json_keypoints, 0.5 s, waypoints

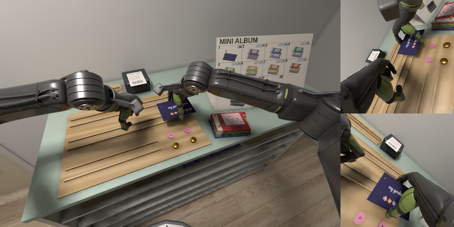R 531 30 873, 1 0 -100, 91 42 1, 92, tips 15 -7 124, 24 100 126, 6 100 125, -10 40 60, -21 40 54. L 424 169 894, -1 2 -100, -97 24 1, 21, tips 17 -22 107, 17 -72 108, 6 -44 74, -10 -40 66, -22 -39 60. Base. Head 6 46. Camera 103 10 1276, 69 7 -72, 10 -100 0
{"right": {"points": [529.5, 29.6, 992.7, 480.1, 6.1, 872.1, 581.7, 53.1, 873.3], "thumb": [14.7, -6.7, 124.3], "index": [23.6, 100.2, 125.6], "middle": [6.0, 100.5, 125.4], "ring": [-9.6, 40.1, 59.9], "little": [-21.1, 39.8, 54.3]}, "left": {"points": [425.2, 166.4, 1013.8, 404.2, 173.6, 894.1, 444.3, 163.8, 893.6], "thumb": [16.7, -21.7, 106.7], "index": [17.1, -72.4, 108.1], "middle": [6.2, -43.7, 74.4], "ring": [-10.2, -40.3, 65.7], "little": [-21.5, -39.1, 59.6]}, "base": [0.0, 0.0, 0.000], "head": [0.100, 0.799]}

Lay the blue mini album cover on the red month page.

{"right": {"points": [520.5, -85.0, 1009.7, 475.9, -99.9, 889.1, 568.5, -70.6, 890.3], "thumb": [15.1, 6.1, 126.1], "index": [23.4, 93.0, 126.6], "middle": [6.1, 96.0, 125.9], "ring": [-10.0, 41.4, 56.7], "little": [-21.2, 41.1, 51.7]}, "left": {"points": [425.2, 165.5, 1013.5, 404.2, 172.7, 893.8, 444.3, 162.9, 893.3], "thumb": [17.6, -21.3, 106.8], "index": [17.3, -72.4, 108.0], "middle": [6.2, -43.7, 74.5], "ring": [-10.3, -40.2, 65.3], "little": [-21.4, -39.5, 59.2]}}
